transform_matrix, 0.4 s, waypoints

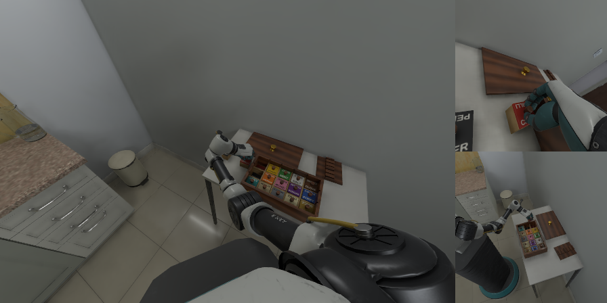R 537 -312 61, -1 -24 -97, -3 -97 24, 10, tips 15 35 124, 24 59 125, 6 60 125, -10 40 61, -21 40 55. Base. Camera 67 -31 699, 63 -23 -74, -35 -94 0
matrix: 1.000 -0.027 -0.007 0.537 -0.028 -0.971 -0.236 -0.312 0.000 0.236 -0.972 0.061; gripper: 0.010; thumb: 0.015 0.035 0.124; index: 0.024 0.059 0.125; middle: 0.006 0.060 0.125; ring: -0.010 0.040 0.061; little: -0.021 0.040 0.055
base: 0.000 0.000 0.000

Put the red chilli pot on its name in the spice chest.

matrix: 1.000 -0.028 -0.007 0.536 -0.028 -0.971 -0.237 -0.312 0.000 0.237 -0.971 0.082; gripper: 0.000; thumb: 0.016 0.044 0.121; index: 0.023 0.054 0.124; middle: 0.006 0.056 0.124; ring: -0.010 0.041 0.057; little: -0.021 0.041 0.052
